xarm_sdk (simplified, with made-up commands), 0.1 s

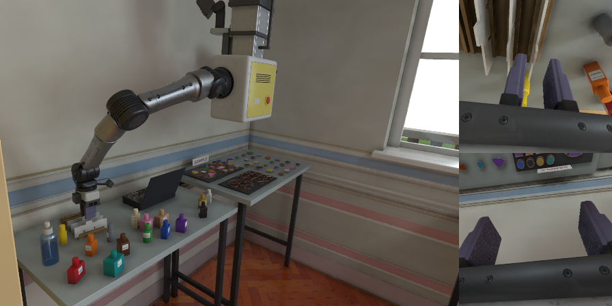R 281 -300 1442, 0 0 -100, 0 100 0, 94. L 306 613 925, 0 0 -100, -98 17 0, 24. Base. Camera -643 1210 1476, 48 -84 -26, -85 -52 7
right.set_servo_cartesian([280.6, -300.1, 1441.6, -180.0, 0.0, 179.9])
right.set_gripper_position(850)
left.set_servo_cartesian([306.0, 612.9, 925.5, 179.9, -0.1, -100.0])
left.set_gripper_position(214)
base.move(0.0, 0.0, 0.0)

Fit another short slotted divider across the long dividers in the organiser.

right.set_servo_cartesian([280.4, -299.9, 1441.6, -180.0, 0.0, 179.9])
left.set_servo_cartesian([306.8, 612.4, 904.9, 179.9, -0.1, -100.1])
base.move(-0.1, 0.0, 0.0)
